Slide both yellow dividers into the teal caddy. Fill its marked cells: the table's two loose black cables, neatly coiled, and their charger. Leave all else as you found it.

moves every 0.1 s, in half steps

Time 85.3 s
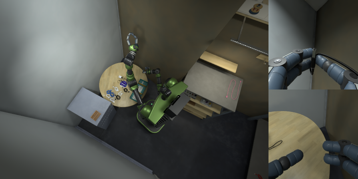C569 R545944503444553564575500566030t500476629i512523631m488523631e609964412 L497729467479441578596501526001t500511644i512493646m488492646e499846403

hold
R501494498 L501494496
R501488498e500490500 L501488496e500492500
R500478498e500482500 L501478494e500482500
R500470498e500470500 L501470494e498474500
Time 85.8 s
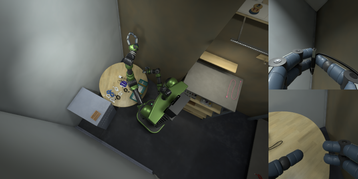C569 R545942503444553564575500566030t500476629i512523631m488523631e609963412 L497728467479441578596501526001t500511644i512493646m488492646e499844403

R500462498e500462500 L501462494e498464500
R500452498e500454500 L499452496e500456500
R500442498e499448502 L501442496e500446500
R501434498e497444507 L501434496e500438498
R501432498e497444507 L501432496e501436498
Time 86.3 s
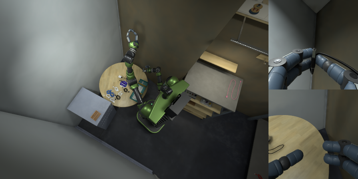C569 R545932503444553564575500566030t500476629i512523631m488523631e609954412 L497718467479441578596501526001t500511644i512493646m488492646e499834403

R501434498e499444504 L501436496e500438498
R500440498e499444502 L499442496e500444500
R499440496e499444502 L499442496e500444500
R499444496e500446500 L499444494e498448500
R500444498e500446500 L501444494e498446500
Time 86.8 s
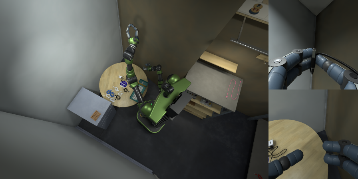C569 R545919503444553564575500566030t500476629i512523631m488523631e609942413 L497705467479441578596501526001t500511644i512493646m488492646e499822403

R500444498e500446500 L501444494e498448500
R500446498e500446500 L501446496e500448500
R501442498e500446502 L501444496e500446500
R501444498e500446500 L501444496e500448500
R501442498e500444502 L501442496e500444500
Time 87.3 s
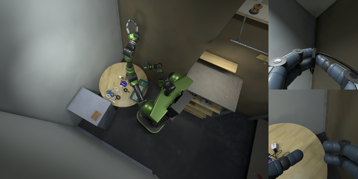C569 R545908503444553564575500566030t500476629i512523631m488523631e609931413 L497694467479441578596501526001t500511644i512493646m488492646e499810403

R500444498e500444500 L499444496e498448500
R500442498e500444500 L499442494e498446500
R500440498e499444502 L499442494e498444500
R499442496e500444500 L501442494e500446500
R501442496e500444500 L501442496e500446500
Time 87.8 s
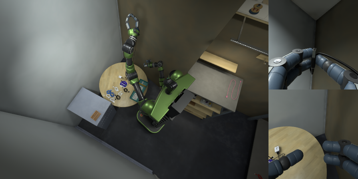C569 R545896503444553564575500566030t500476629i512523631m488523631e609919413 L497682467479441578596501526001t500511644i512493646m488492646e499798403

R501442496e500444500 L501442496e500444500
R501444498e500444500 L501444496e498448500
R500442498e499444502 L501442494e500444500
R500442498e499444502 L501442494e498446500
R500442498e500444500 L499444494e498446500
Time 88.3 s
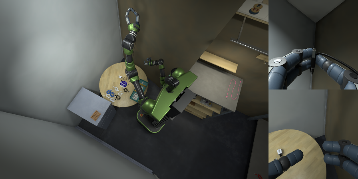C569 R545886503444553564575500566030t500476629i512523631m488523631e609907413 L497671467479441578596501526001t500511644i512493646m488492646e499787403

R500442498e500444500 L499444494e498446500
R500444498e500444500 L499444496e498446500
R499442496e500444502 L501442496e500444500
R501442496e500446500 L501442496e500444500
R501442496e500446502 L501442494e500446500
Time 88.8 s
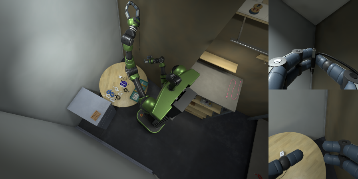C569 R545874503444553564575500566030t500476629i512523631m488523631e609895413 L497660467479441578596501526001t500511644i512493646m488492646e499775403

R501444498e500446502 L501444494e500446500
R500448498e500446500 L501448494e498452500
R500454498e501446494 L501456494e499458502
R500464498e503454493 L501464496e497468503
R501474496e501468496 L499474496
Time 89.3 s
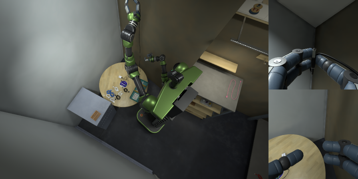C569 R545863503444553564575500566030t500476629i512523631m488523631e609884412 L497648467479441578596501526001t500511644i512493646m488492646e499765403

Re500484498
hold
R500494498 L501496494
L501496494
R500496498
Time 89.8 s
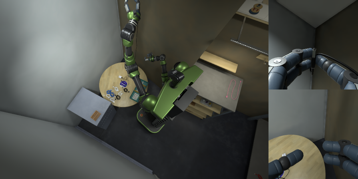C569 R545861503444553564575500566030t500476629i512523631m488523631e609882412 L497647467479441578596501526001t500511644i512493646m488492646e499764403

hold
hold
hold
hold
hold
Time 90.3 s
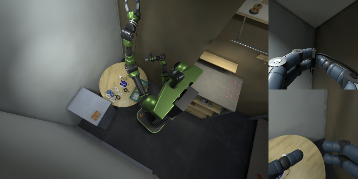C569 R545861503444553564575500566030t500476629i512523631m488523631e609882412 L497647467479441578596501526001t500511644i512493646m488492646e499763403

hold
hold
hold
hold
hold
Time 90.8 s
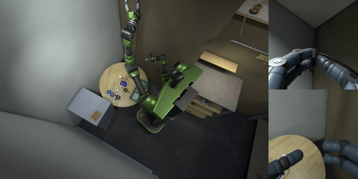C569 R545861503444553564575500566030t500476629i512523631m488523631e609882412 L497647467479441578596501526001t500511644i512493646m488492646e499763403

hold
hold
hold
hold
hold
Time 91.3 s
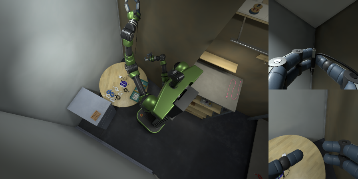C569 R545861503444553564575500566030t500476629i512523631m488523631e609882412 L497647467479441578596501526001t500511644i512493646m488492646e499763403

hold
hold
hold
hold
hold
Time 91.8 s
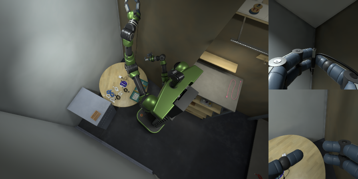C569 R545861503444553564575500566030t500476629i512523631m488523631e609882412 L497647467479441578596501526001t500511644i512493646m488492646e499763403

hold
hold
hold
hold
hold
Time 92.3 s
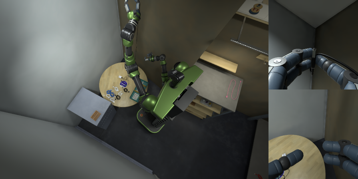C569 R545861503444553564575500566030t500476629i512523631m488523631e609882412 L497647467479441578596501526001t500511644i512493646m488492646e499763403

hold
hold
hold
hold
R501492496 L501494494
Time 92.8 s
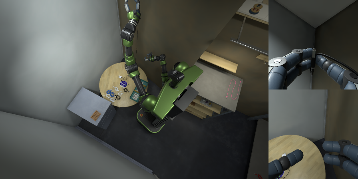C569 R545861503444553564575500566030t500476629i512523631m488523631e609882412 L497647467479441578596501526001t500511644i512493646m488492646e499763403

R501484496e500486502 L501484494e500488500
R500470498e500472500 L501470494e500474500
R500458498e500456500 L501458494e498460500
R500446498e499448502 L501446494e500450500
R501436496e497444507 L501436496e500438498
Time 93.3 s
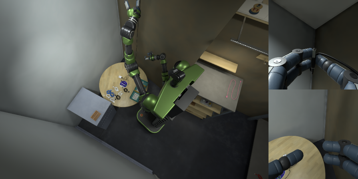C569 R545855503444553564575500566030t500476629i512523631m488523631e609876412 L497641467479441578596501526001t500511644i512493646m488492646e499757403

R501430496e498444509 L501432496e501434496
R501436496e497446507 L501436496e500438498
R500440498e499446504 L501442494e500444498
R500444498e499446502 L499444494e498446500
R500442498e499444502 L499444494e498446500
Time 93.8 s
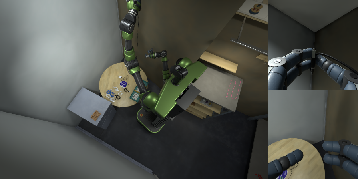C569 R545843503444553564575500566030t500476629i512523631m488523631e609865413 L497629467479441578596501526001t500511644i512493646m488492646e499744403

R501442496e500444500 L499442494e498446500
R501442496e500444500 L501442494e500444500
R501446496e500444500 L501444494e498448500
R499446496e500446500 L501446494e498448500
R499444496e499446502 L501446496e498448500
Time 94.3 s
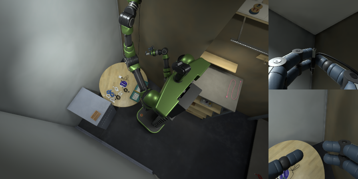C569 R545830503444553564575500566030t500476629i512523631m488523631e609853412 L497616467479441578596501526001t500511644i512493646m488492646e499733403

R499444496e499446502 L501446496e500448500
R501444498e499446502 L501446494e500448500
R501446498e500446502 L501444494e498448500
R501444498e499446502 L501442494e498446500
R499444496e499446502 L501444494e498446500
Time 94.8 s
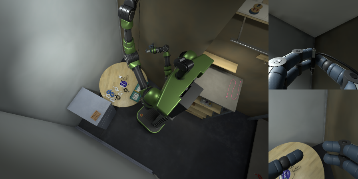C569 R545819503444553564575500566030t500476629i512523631m488523631e609842413 L497605467479441578596501526001t500511644i512493646m488492646e499721403

R499444496e498446500 L501446494e498448500
R499448496e500446498 L501450494e498454500
R501456496e503446493 L499458494e497460503
R501468496e503460493 L499468494e497472503
hold
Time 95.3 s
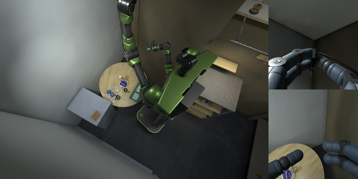C569 R545809503444553564575500566030t500476629i512523631m488523631e609830412 L497595467479441578596501526001t500511644i512493646m488492646e499712403

hold
hold
R500496498
hold
hold
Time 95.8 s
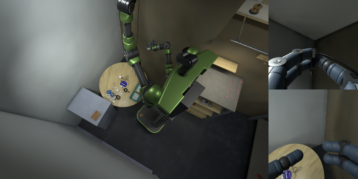C569 R545809503444553564575500566030t500476629i512523631m488523631e609830411 L497594467479441578596501526001t500511644i512493646m488492646e499711403

B498500503
B492501512
B484503525
B475504538
L505492478502500500500 B468505550
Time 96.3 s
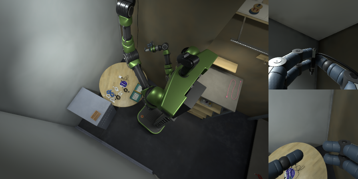C569 R540809499441553561572500569030t500476629i512523631m488523631e609830408 L493595462475442577595501531001t500511644i512493646m488492646e499711393

B461505561
B455506569
B450505575
B448505579
L506500501 B448505581
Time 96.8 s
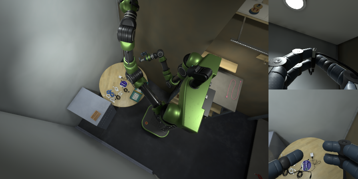C569 R519808461427553544552500586030t500476629i512523631m488523631e609830394 L485594412456441568584500554001t500511644i512493646m488492646e507711353

B449506580
B452505576
B455505570
B461505562
B467505551
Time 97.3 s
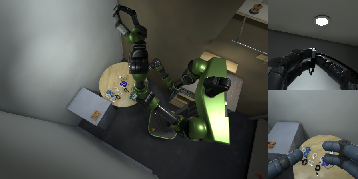C569 R509808422418553524528500596030t500476629i512523631m488523631e612830380 L488594365440441554567500574001t500511644i512493646m488492646e524711314

B475504539
B483502526
B492501513
hold
hold
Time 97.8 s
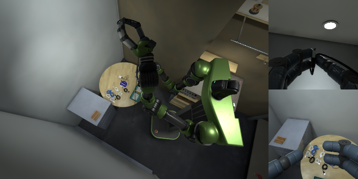C569 R508808409417553517520500598030t500476629i512523631m488523631e614830376 L492594351436441549561500580001t500511644i512493646m488492646e532711302

hold
hold
hold
L512496491
L507498494
